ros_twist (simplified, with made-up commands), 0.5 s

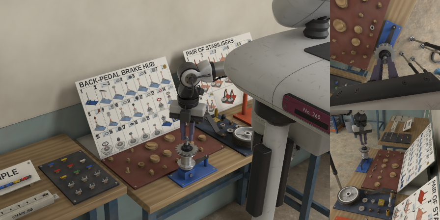R 605 10 159, -1 0 -100, -76 -65 0, 15. Camera -442 791 948, 74 -49 -47, -55 -84 1

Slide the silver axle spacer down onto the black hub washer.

twist: {linear: {x: 0.001, y: 0.000, z: -0.028}, angular: {x: 0.00, y: 0.00, z: 0.00}}
gripper: {position: 0.030}
